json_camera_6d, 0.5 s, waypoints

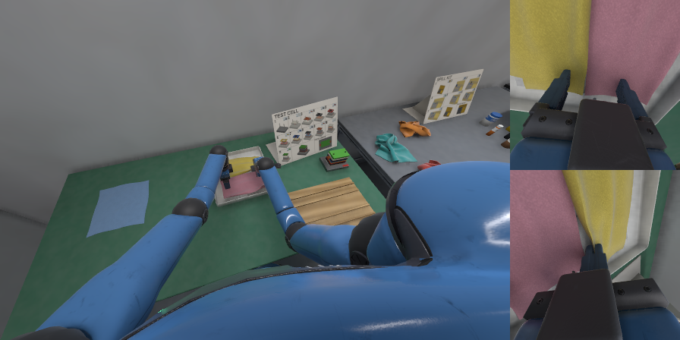R 9 -13 966, -17 3 99, -23 -97 -1, 3. L -159 56 932, 0 58 82, 28 78 -55, 80. Base. Head -17 54. Camera 1613, 0 -58 -81
{"right": {"position": [0.009, -0.013, 0.966], "rotation": [-0.958, 0.232, -0.169, -0.234, -0.972, -0.010], "gripper": 0.003}, "left": {"position": [-0.159, 0.056, 0.932], "rotation": [0.959, -0.233, 0.164, 0.285, 0.783, -0.554], "gripper": 0.080}, "base": [0.000, 0.000, 0.000], "head": [-0.302, 0.951]}

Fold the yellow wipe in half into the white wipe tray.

{"right": {"position": [0.009, -0.013, 0.965], "rotation": [-0.958, 0.232, -0.169, -0.234, -0.972, -0.006], "gripper": 0.005}, "left": {"position": [-0.159, 0.059, 0.929], "rotation": [0.959, -0.233, 0.164, 0.285, 0.782, -0.554], "gripper": 0.080}, "base": [0.000, 0.000, 0.000], "head": [-0.303, 0.951]}
